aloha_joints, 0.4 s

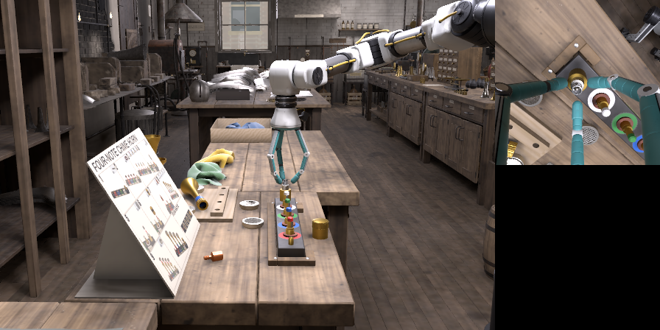R joints 19 80 -34 118 74 -82 -52, 423 -470 98, 0 0 -100, 7 100 0, 31, tips 0 -22 199, 19 11 200, -19 11 199. Torso joints 485. Base. Camera 1003 916 471, -31 -93 -22, -95 32 -1
[0.337, 1.389, -0.596, 2.054, 1.294, -1.428, -0.913, 0.18, 0.000, -0.022, 0.199, 0.019, 0.011, 0.200, -0.019, 0.011, 0.199, 0.485, 0.000, 0.000, 0.000]

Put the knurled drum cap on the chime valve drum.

[0.425, 1.318, -0.587, 2.190, 1.291, -1.582, -0.843, 0.30, 0.000, -0.032, 0.199, 0.029, 0.017, 0.199, -0.029, 0.016, 0.199, 0.485, 0.000, 0.000, 0.000]
